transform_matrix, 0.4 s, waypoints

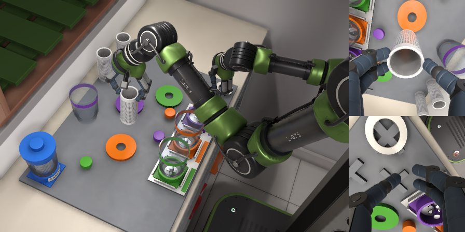R 380 -232 873, 0 0 -100, -81 59 0, 16, tips 0 -17 146, 12 16 147, -12 16 146. L 580 51 1045, 1 0 -100, 97 24 1, 44, tips 0 30 145, 12 -30 146, -12 -31 146. Base. Camera 233 692 1918, 18 -57 -80, -91 -41 9
right matrix: -0.589 -0.808 -0.003 0.380 -0.808 0.589 0.004 -0.232 -0.002 0.005 -1.000 0.873; gripper: 0.016; thumb: 0.000 -0.017 0.146; index: 0.012 0.016 0.147; middle: -0.012 0.016 0.146
left matrix: -0.240 0.971 0.008 0.580 0.971 0.240 0.000 0.051 -0.002 0.008 -1.000 1.045; gripper: 0.044; thumb: 0.000 0.030 0.145; index: 0.012 -0.030 0.146; middle: -0.012 -0.031 0.146
base: 0.000 0.000 0.000

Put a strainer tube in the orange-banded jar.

right matrix: -0.701 -0.713 0.001 0.368 -0.713 0.701 -0.002 -0.295 0.000 -0.002 -1.000 0.851; index: 0.012 0.017 0.146
left matrix: -0.109 0.994 0.001 0.482 0.994 0.109 -0.001 0.022 -0.001 0.001 -1.000 1.108; gripper: 0.029; thumb: 0.000 0.019 0.143; index: 0.012 -0.021 0.145; middle: -0.012 -0.021 0.144
